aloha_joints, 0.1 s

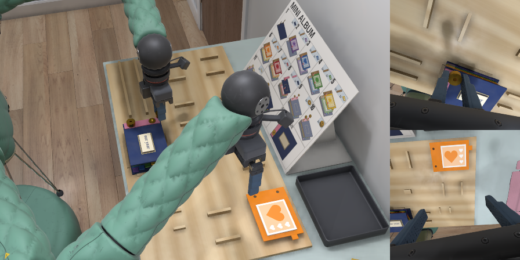R joints 99 82 -72 100 -84 116 -160, 624 -662 239, 0 0 -100, 0 -100 0, 110. L joints 104 1 -93 100 -76 85 97, 570 -289 91, -1 0 -100, -2 -100 0, 23. Torso joints 455. Camera 290 -1255 1065, 25 64 -72, 92 -39 -2
[1.820, 0.018, -1.615, 1.741, -1.333, 1.491, 1.685, 0.21, 1.725, 1.423, -1.258, 1.740, -1.469, 2.020, -2.799, 1.00, 0.455]

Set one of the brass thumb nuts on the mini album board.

[1.783, -0.025, -1.594, 1.613, -1.363, 1.527, 1.225, 0.00, 1.725, 1.423, -1.258, 1.739, -1.469, 2.020, -2.799, 1.00, 0.455]
